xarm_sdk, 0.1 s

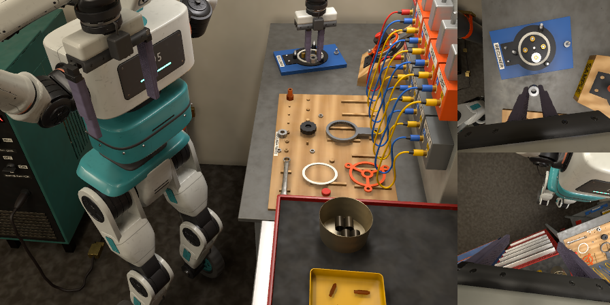R 330 -230 450, 0 0 -100, 0 100 0, 128. L 201 641 83, 0 0 -100, 70 71 -1, 26. Base. Camera 944 -629 954, -51 55 -66, 77 63 -7
right.set_servo_cartesian([329.9, -230.1, 450.1, -180.0, -0.1, -180.0])
right.set_gripper_position(850)
left.set_servo_cartesian([200.8, 641.4, 83.3, -179.7, 0.1, 135.3])
left.set_gripper_position(173)
base.move(0.0, 0.0, 0.0)

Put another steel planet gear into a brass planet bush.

right.set_servo_cartesian([329.9, -230.1, 450.1, -180.0, 0.0, -180.0])
left.set_servo_cartesian([170.1, 681.9, 83.0, -180.1, -0.1, 135.0])
left.set_gripper_position(100)
